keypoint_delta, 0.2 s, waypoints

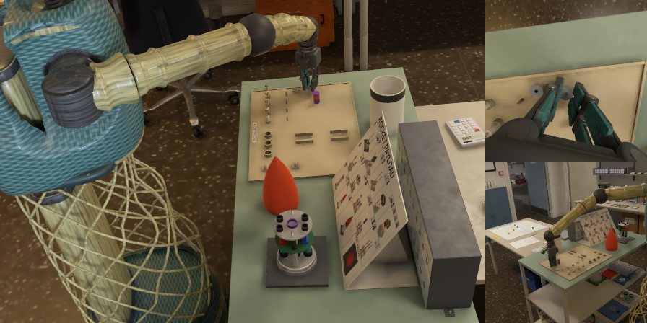R 82 1305 1845, 0 100 -1, 90 -1 -43, 20. Base. Camera 1349, -9 67 74, 99 13 0

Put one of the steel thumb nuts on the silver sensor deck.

R487419404518499492482500509 B500500500
